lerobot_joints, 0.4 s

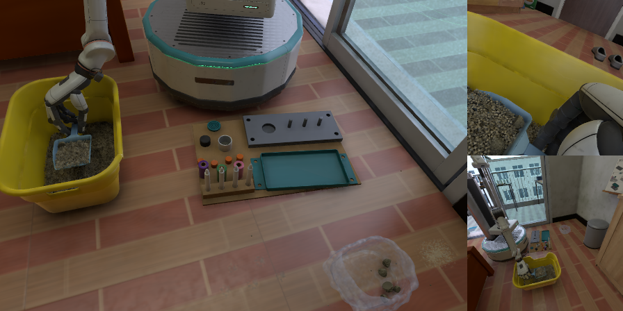R joints 49 67 100 7 -37 33, 520 -455 93, 28 4 -96, 43 -90 9, 16, tips 21 45 177, 31 84 180, 6 82 179, -15 60 158, -31 63 143. Torso joints 24. Base. Camera 1213 119 895, -62 -2 -78, -9 100 4
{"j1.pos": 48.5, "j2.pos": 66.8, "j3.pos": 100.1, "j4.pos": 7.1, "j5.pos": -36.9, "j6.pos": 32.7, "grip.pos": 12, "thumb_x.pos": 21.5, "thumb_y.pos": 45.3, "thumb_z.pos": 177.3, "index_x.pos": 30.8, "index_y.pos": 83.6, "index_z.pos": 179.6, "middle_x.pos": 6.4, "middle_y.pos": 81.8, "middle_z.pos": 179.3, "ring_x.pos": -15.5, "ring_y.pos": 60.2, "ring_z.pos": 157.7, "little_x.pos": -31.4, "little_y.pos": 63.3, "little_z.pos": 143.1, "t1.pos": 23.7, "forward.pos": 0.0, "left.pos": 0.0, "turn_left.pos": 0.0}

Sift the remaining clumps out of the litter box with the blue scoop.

{"j1.pos": 48.7, "j2.pos": 66.7, "j3.pos": 101.2, "j4.pos": 5.8, "j5.pos": -38.0, "j6.pos": 34.4, "grip.pos": 1, "thumb_x.pos": 22.4, "thumb_y.pos": 70.2, "thumb_z.pos": 169.3, "index_x.pos": 29.2, "index_y.pos": 70.5, "index_z.pos": 176.0, "middle_x.pos": 6.7, "middle_y.pos": 71.6, "middle_z.pos": 174.8, "ring_x.pos": -15.8, "ring_y.pos": 62.0, "ring_z.pos": 159.4, "little_x.pos": -31.8, "little_y.pos": 63.4, "little_z.pos": 143.1, "t1.pos": 23.8, "forward.pos": 0.0, "left.pos": -0.1, "turn_left.pos": 0.0}
